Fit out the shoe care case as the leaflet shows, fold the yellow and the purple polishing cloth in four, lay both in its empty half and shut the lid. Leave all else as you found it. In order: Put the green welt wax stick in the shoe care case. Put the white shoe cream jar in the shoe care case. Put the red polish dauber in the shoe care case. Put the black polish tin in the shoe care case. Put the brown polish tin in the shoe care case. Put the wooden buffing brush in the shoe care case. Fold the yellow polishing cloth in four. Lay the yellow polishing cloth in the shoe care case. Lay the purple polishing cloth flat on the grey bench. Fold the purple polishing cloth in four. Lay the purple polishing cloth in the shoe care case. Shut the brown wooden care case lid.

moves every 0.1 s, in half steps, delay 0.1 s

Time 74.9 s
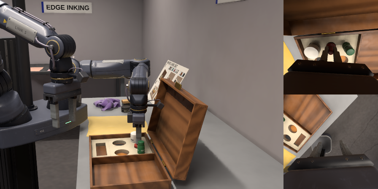C514 R442578463500600500451500413059e374488486 L498621530500600500501500400016e499556608

L498498501e500500500
Le499494498
hold
hold
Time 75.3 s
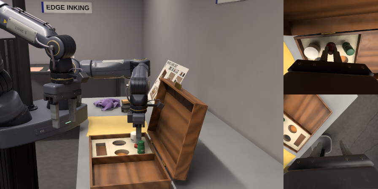C514 R442578463500600500451500413059e374488486 L498621530500600500501500400016e499556608

hold
hold
L499498503500500500512
hold
hold
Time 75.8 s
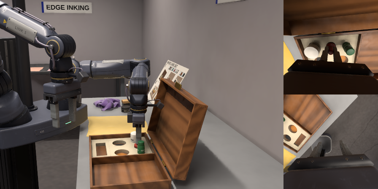C514 R442578463500600500451500413059e373488486 L498621530500600500501500400018e499556608

hold
L498494501
L498478501
L498458501
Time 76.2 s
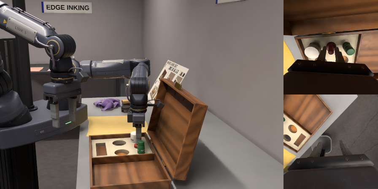C514 R442578463500600500451500413059e373488486 L498620530500600501501501400028e499556608

L498432501
L497416503
L494402513e495454508
L488406532e493458528
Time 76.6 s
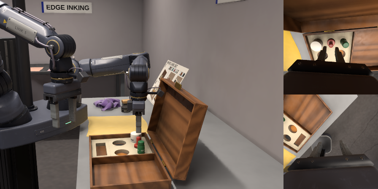C514 R442578463500600500451500413059e373488486 L498606530500600500501500400028e498548608

L476426567
L467448600
L465462618
L467468623e466478621
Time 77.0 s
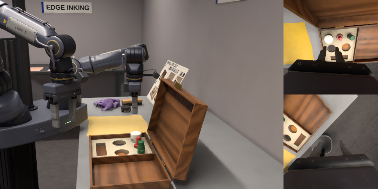C514 R442578463500600500451500413059e374488486 L493592545501600500501500400028e495540620

L474472625e456484623
L480472625501500502500e445486621
L490472628e434492621
L495474624e428498610
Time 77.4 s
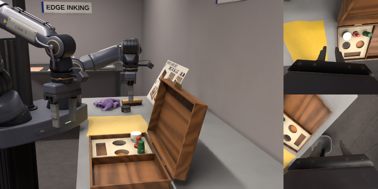C514 R442578463500600500451500413059e374488486 L488586571500600500501500400028e486535646

L498476616e416482600
L499480594e420474577
L500486568e442484551
L499492543
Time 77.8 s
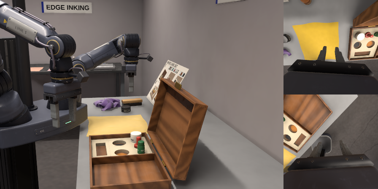C514 R442578463500600500451500413059e374488486 L488581592500600500501500400028e470532666

L499496520
hold
L498498501
hold
hold
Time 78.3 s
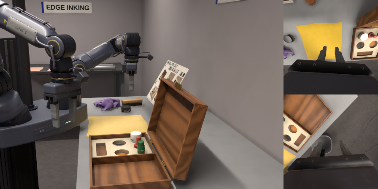C514 R442578463500600500451500413059e374488486 L488581596500600500501500400028e466532670

L500500500501500497500
L505506502503500497500
L510514505506500493500e500488494
L516520509511502489500e497478493
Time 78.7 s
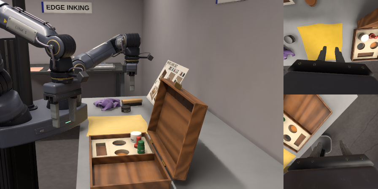C514 R442578463500600500451500413059e374488486 L489582597501600502501502400028e466532670

L521526516515502484500e496472489
L527532520516502481500e495470487
L531534527519504478500e494464485
L535534532521508477500e493460481
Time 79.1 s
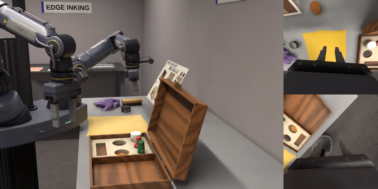C514 R442578463500600500451500413059e374488486 L495588600512598512500512401028e465526668

L538534539524512474500e490456478
L540532545526516473500e486452475
L538526550526520473500e483448472
L536522555529522474500e482446470
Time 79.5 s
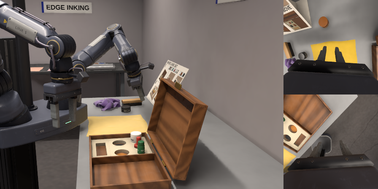C514 R442578463500600500451500413059e374488486 L503595608531591527495530405028e463518664

L532518558530526476500e479444467
L526512559528528479500e474444465
L522508558525528482500e471442464
L519506557517526483500e466444461
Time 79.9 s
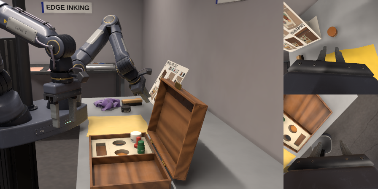C514 R442578463500600500451500413059e374488486 L510599620551578537485550415028e459506657

L516504554507520485500e463446463
L511504553495510487500e461450463
L509504552483502489500e458454462
L503504554472494493500e456456463
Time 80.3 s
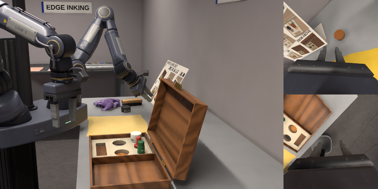C514 R442578463500600500451500413059e374488486 L513600630562571533480555419028e452496650

L494502558467488497500e457462465
L484498559467482502500e460466466
L472498562466478506500e460470468
L460496560467476510500e463474469
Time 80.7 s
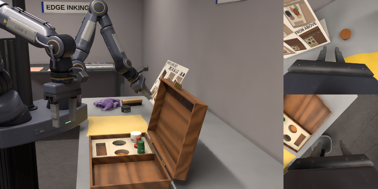C514 R442578463500600500451500413059e374488486 L512601643561576521489535407028e443487643

L448494562469474514500e464476471
L441490558473472514500
L434490557477470517500
L428490553478470517500
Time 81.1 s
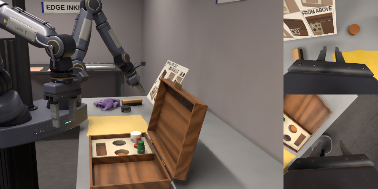C514 R442578463500600500451500413059e374488486 L502599655550585515506514401028e435483637

L429488546481472518500
L428488542485474516500
L436488535489476515500
L445490529490478512500
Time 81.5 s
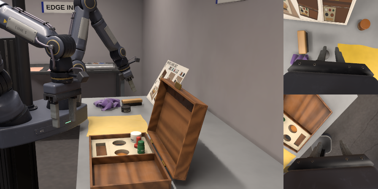C514 R442578463500600500451500413059e374488486 L488597664537592512524503403028e429480632

L455492521492482512500
L465494515495488508500
L479494508498494505500
L491496503
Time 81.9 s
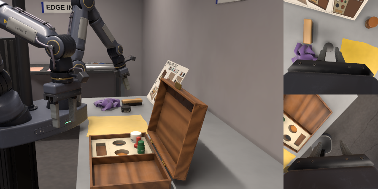C514 R442578463500600500451500413059e374488486 L480595668529595511535500406028e427479629

hold
hold
L496514501498500505540
L493528503495500510540
L489546504492500518540
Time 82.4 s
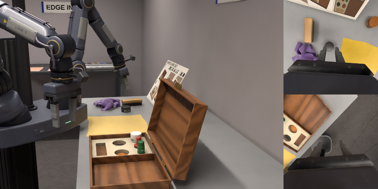C514 R442578463500600500451500413059e374488486 L480596668527596511535500406028e427479630

L487560505490498525540
L486566507489498528540
L485564506491500527500
L487548505493500522500
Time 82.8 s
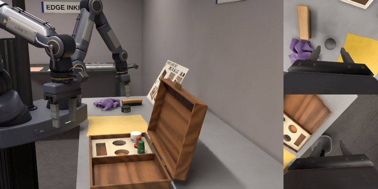C514 R442578463500600500451500413059e374488486 L478608669512599504536500407073e437484640

L490530502495500515500
L493514503
L496506501499500503500
hold
